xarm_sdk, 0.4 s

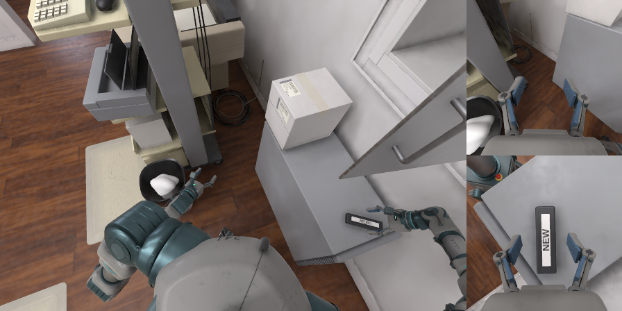R 478 -386 774, -11 52 -85, 98 22 1, 81. L 356 333 738, 91 0 -41, 0 -100 1, 72. Base. Camera 54 28 1685, 42 22 -88, 47 -88 0
right.set_servo_cartesian([477.8, -385.6, 774.1, 179.3, -31.9, 103.1])
right.set_gripper_position(719)
left.set_servo_cartesian([356.1, 332.7, 738.5, 179.2, -65.7, 0.9])
left.set_gripper_position(638)
base.move(0.0, 0.0, 0.0)

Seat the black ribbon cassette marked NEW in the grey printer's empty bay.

right.set_servo_cartesian([482.8, -386.7, 743.3, 179.2, -31.5, 102.7])
left.set_servo_cartesian([356.3, 332.8, 738.3, 179.3, -65.7, 0.9])
base.move(0.0, -0.2, 0.0)
